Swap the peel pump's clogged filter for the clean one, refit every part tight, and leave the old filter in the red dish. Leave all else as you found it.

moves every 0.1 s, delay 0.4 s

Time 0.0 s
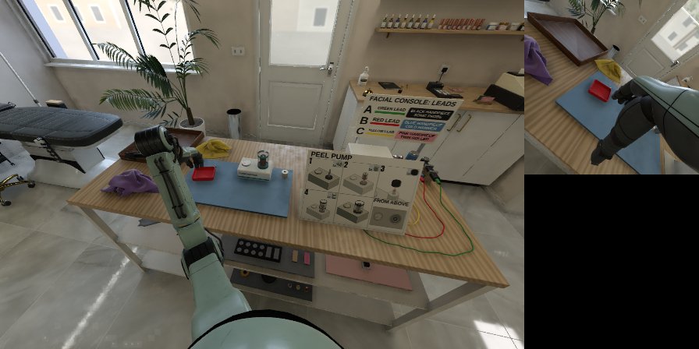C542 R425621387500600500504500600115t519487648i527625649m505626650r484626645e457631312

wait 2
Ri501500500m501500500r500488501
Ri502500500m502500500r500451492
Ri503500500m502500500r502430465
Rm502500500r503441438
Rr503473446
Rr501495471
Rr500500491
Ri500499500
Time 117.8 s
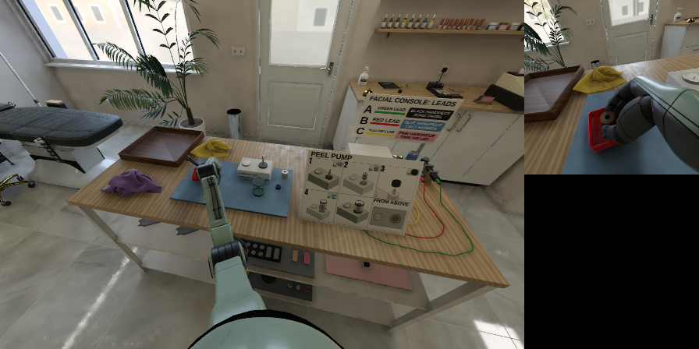C542 R420658439438572533547500588025t520532648i531578650m508576650r486552568e473638313

Ri500501500m500502500
Rt500495500i500505500m500505500r500500501
Rt500494500i500507500m500508500r500498505
Rt500496500m500507500r500497508
Rt500499500r500497508
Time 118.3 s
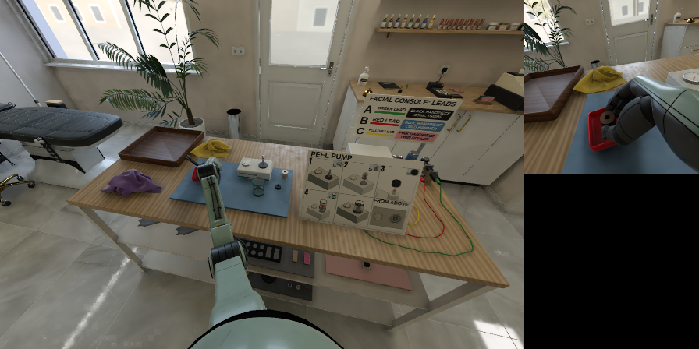C542 R420658439438572533547500588029t520530648i531579650m508578650r486552568e473638313

Rr500499506
Rr500500504
hold
R500499500
R500497500
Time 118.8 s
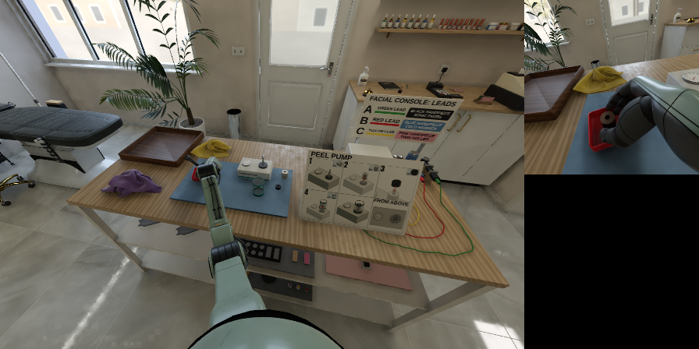C542 R420658439438572533547500588042t519525648i531586650m508587650r486548576e473638313

R501493499
R502489499
R503486499
R506479498500503500500
R512472495499508499500
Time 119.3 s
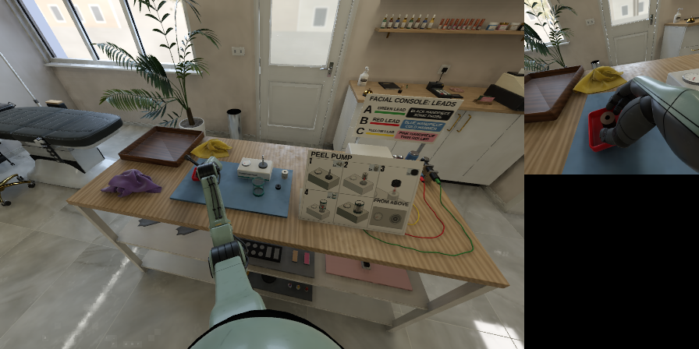C542 R420658439438572533547500588042t519525648i531586650m508587650r486549579e473638313

R520474494499513499500
R527484494499516499500
R534493494498517499500
R542495495498518500500
R547496495499519499500
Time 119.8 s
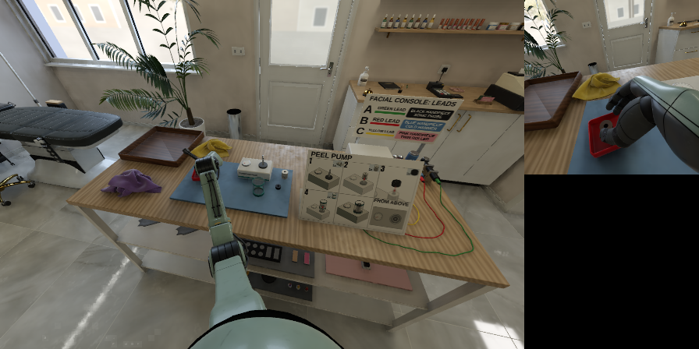C542 R423648438441572536552500585042t519525648i531586650m508587650r486549579e473638313

R549496494498519499500
R548496494498519499500
R548496494498519499500
R547498495498519499500t500497500i500504500m500504500
R548500495498519499500t500494500i500506500m500506500
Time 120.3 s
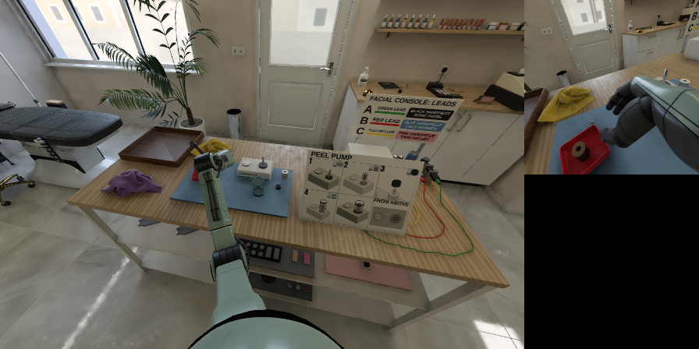C542 R444642436456573551577502564042t520525648i531586650m508587650r486549579e475640311

R548501495498519499500
R548503495498520498500
R547506495498520498500
R547508496499519499500
R548508496499519499500
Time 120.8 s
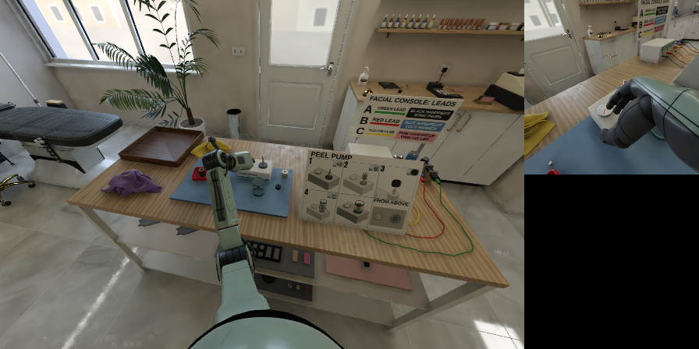C542 R471641433476575561594503534048t519523648i531590650m508590650r486549579e479641312

R547509495498519499500
R546509496498519499500
R545508496498519499500
R539507496498516499500
R530505497499512499500
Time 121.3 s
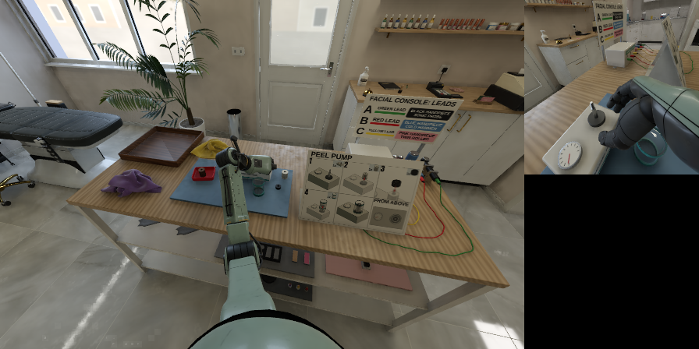C542 R501645430502577563600502495054t519519648i531592650m508593650r486549579e485638316

R517503498499507500500
R507501500500503500500
R501499500
hold
hold
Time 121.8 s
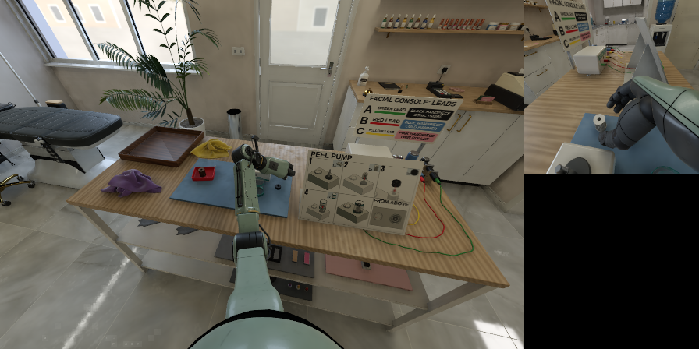C542 R521648428519579559595500468054t519519648i531592650m508593650r486549579e489634321

hold
R502508505
R504515510
R505519513
R506520514t500503500i500498500m500498500
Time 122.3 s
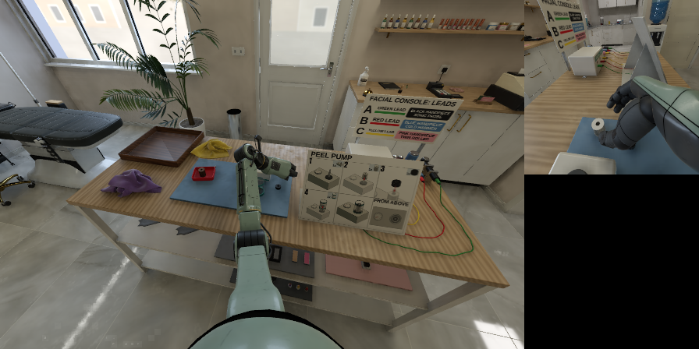C542 R523648428521579558594500466054t519519648i531592650m508593650r486549579e490633321

R505517512t500506500i500494500m500495500
R503512508m500495500
R502506504t500504500i500494500m500495500
Rt500503500m500495500
Rt500503500
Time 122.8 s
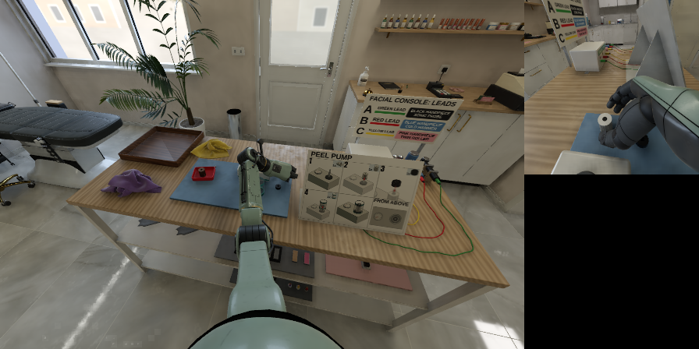C542 R526658435521579558594500465049t520522648i531590650m508591650r486549579e491629325

R499500500t500501500i500498500m500499500
Rt500506499i500495499m500497499r500500498
Rt500502500i500496500m500497500r500500501
Rt500503500i500495500m500495500r500500501
Rt500502500i500496500m500496500
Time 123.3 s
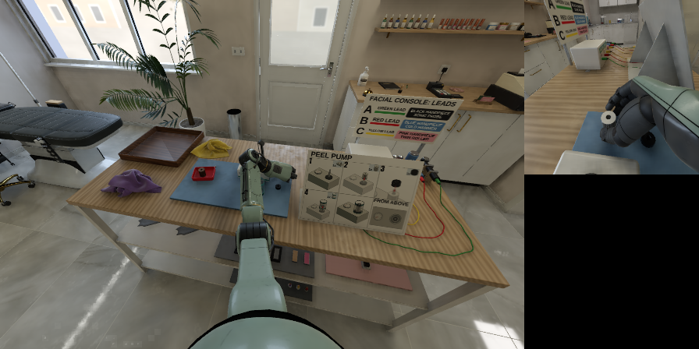C542 R526660436521579558594500466038t520527649i531584650m508584650r486549579e491629325

Rt500503500i500495500m500495500
Rt500499500i500499500m500495500
Rm500495500
Rt500504499i499497499m500500499
Rt500510499i499495499m500499499r500500497
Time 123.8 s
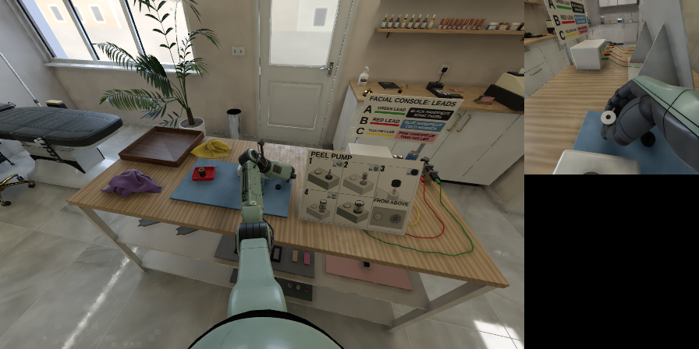C542 R526660436521579558594500466029t520531648i531578650m508579650r486549580e491629325

Rt500509499i500496499m500500499r500500496
R500498500500499500500t501509499i500495499m500497499
R501491500500495500500t501508498r500500497
R502482500500490500500t501510498i499493499m500495499r500500497
R501474499500486500500r500500497
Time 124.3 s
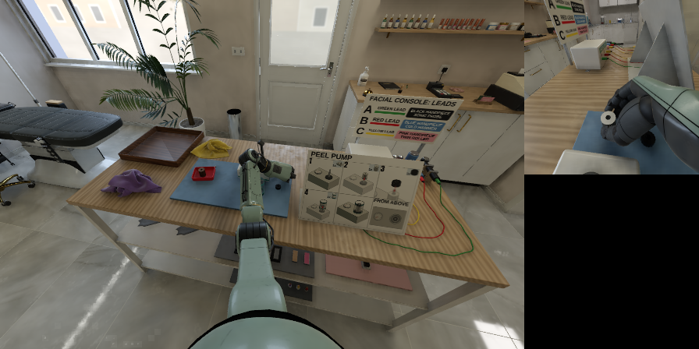C542 R526660436521579558594500466026t519531649i531577650m508577650r486549577e491629325

R500470499500484500500m500495498r500501497
R497470500500483500500t501511498i499493498r500501497
R493472502500482500500r500501497
R489474503500482500500t502512497r500501497
R487476503501483500500t502514497i498493498r500501497
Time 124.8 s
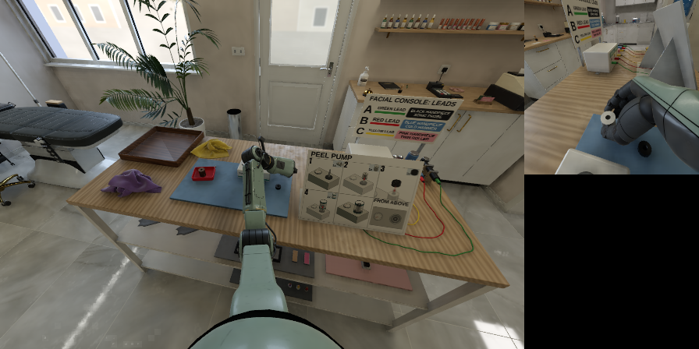C542 R526651436511579561598500482025t519532649i531576651m508576650r486549573e493633322

R483478504501483500500m500495499r500501498
R480480505500482500500r500501499
R478482506500482500500m500495498
R476484506500483500500
R474486506500483500500
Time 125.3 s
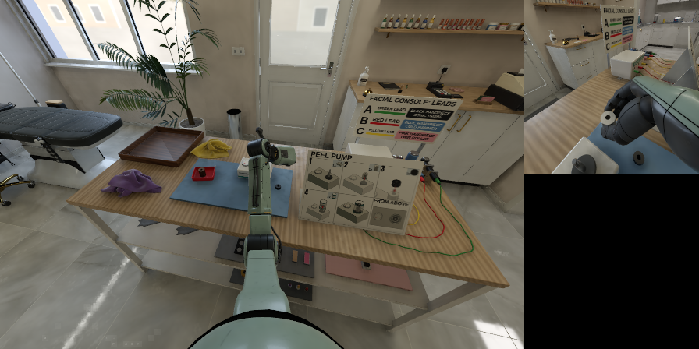C542 R519636437491579561599500515025t519532649i531576650m508576649r486551568e497636320

R473487506500483501500
R477490506500485501500
R483492505501488501500
R491496502
R497499500500498500500
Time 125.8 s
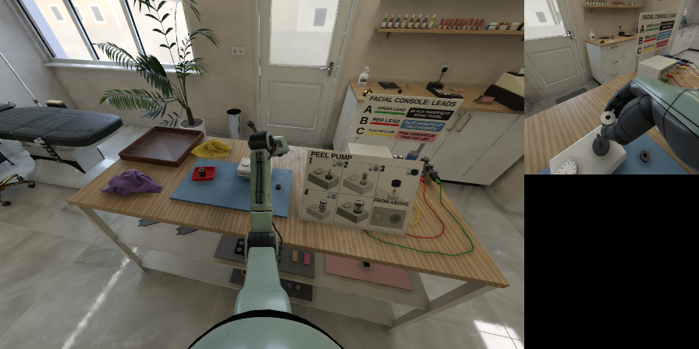C542 R505627440472579554589500547025t520532649i531576651m508576650r486551567e497634321

hold
hold
R503505501499500502500
R504509501498500504500
R503512501
